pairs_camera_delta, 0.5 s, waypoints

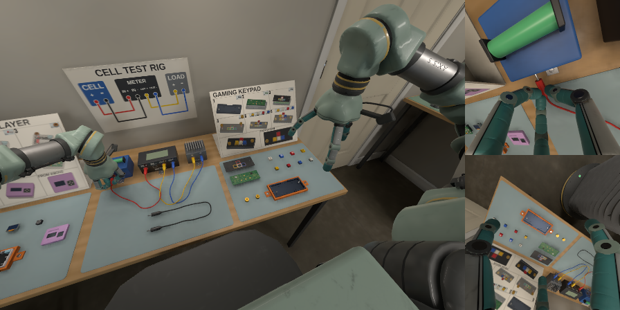R 238 -31 461, 0 71 71, -93 26 -26, 142, tips 0 -82 147, 71 41 147, -71 41 147. L -484 109 670, -24 63 74, 89 -17 43, 4, tips 0 12 145, 5 -7 144, -6 -7 144. Base. Camera 590, 0 -70 -71

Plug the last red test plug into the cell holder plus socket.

R: position x=+0 y=+0 z=+0 rotation rx=-0.1 ry=+0.0 rz=+0.0 | L: position x=-2 y=-5 z=+4 rotation rx=+0.1 ry=+0.0 rz=+0.1 grip=+5 thumb thumb_x=+0 thumb_y=-21 thumb_z=-12 index index_x=-20 index_y=+16 index_z=-17 middle middle_x=+20 middle_y=+15 middle_z=-17 | base forward=+0 left=+0 turn_left=+0.0
